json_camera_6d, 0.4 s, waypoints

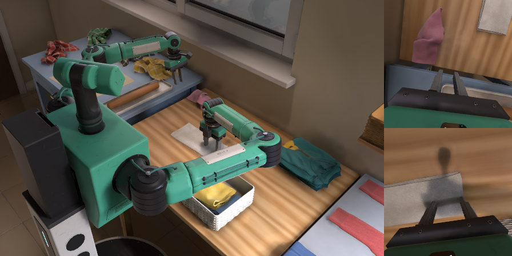R 88 80 1645, 0 79 62, 72 43 -55, 58. L -66 -236 1871, 13 85 51, -71 44 -55, 26. Base. Camera 1114, 0 -78 -62
{"right": {"position": [0.088, 0.080, 1.645], "rotation": [0.699, -0.441, 0.563, 0.715, 0.431, -0.550], "gripper": 0.058}, "left": {"position": [-0.066, -0.236, 1.871], "rotation": [0.691, 0.290, -0.662, -0.710, 0.442, -0.548], "gripper": 0.026}, "base": [0.000, 0.000, 0.000]}

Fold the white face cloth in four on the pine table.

{"right": {"position": [0.088, 0.093, 1.654], "rotation": [0.699, -0.441, 0.563, 0.715, 0.431, -0.550], "gripper": 0.058}, "left": {"position": [-0.066, -0.236, 1.871], "rotation": [0.691, 0.290, -0.662, -0.710, 0.442, -0.548], "gripper": 0.026}, "base": [0.000, 0.000, 0.000]}
